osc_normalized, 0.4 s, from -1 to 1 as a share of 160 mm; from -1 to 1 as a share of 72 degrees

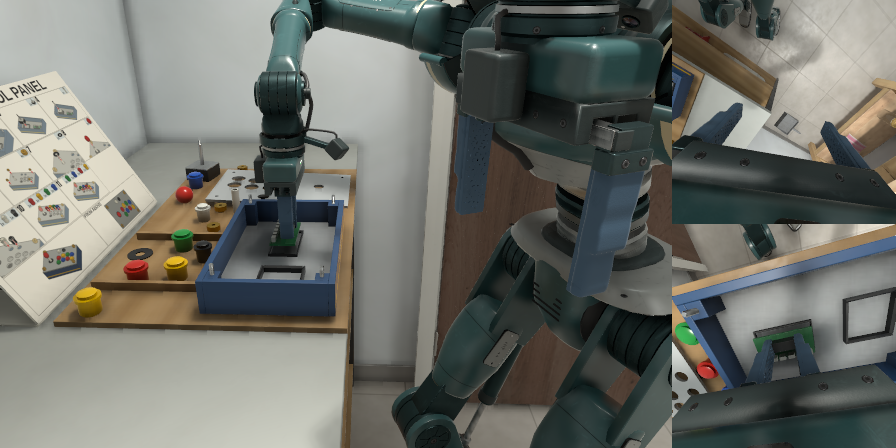R 380 -192 54, 0 0 -100, 38 93 0, 29. L 335 289 255, 0 0 -100, 0 100 0, 110. Base. Camera 546 537 401, -29 -86 -42, -95 32 -1

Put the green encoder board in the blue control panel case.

[0.000, 0.000, -0.057, 0.000, 0.000, 0.000, 0.99, 0.000, 0.000, 0.000, 0.000, 0.000, 0.000, -1.00, 0.000, 0.000, 0.000]
